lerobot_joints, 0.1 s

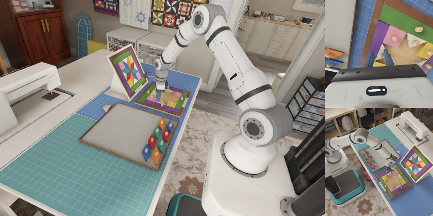R joints 41 53 91 0 37 -66, 508 -391 63, 0 -1 -100, 42 -91 1, 28. Torso joints 530. Base. Camera 270 488 662, 18 -78 -59, -94 -31 12
{"j1.pos": 41.0, "j2.pos": 52.5, "j3.pos": 90.6, "j4.pos": -0.4, "j5.pos": 36.5, "j6.pos": -65.6, "grip.pos": 25, "t1.pos": 530.0, "forward.pos": 0.0, "left.pos": 0.0, "turn_left.pos": 0.0}

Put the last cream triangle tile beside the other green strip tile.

{"j1.pos": 36.6, "j2.pos": 52.7, "j3.pos": 89.3, "j4.pos": -0.5, "j5.pos": 37.6, "j6.pos": -55.6, "grip.pos": 25, "t1.pos": 530.0, "forward.pos": -0.1, "left.pos": 0.0, "turn_left.pos": 0.0}
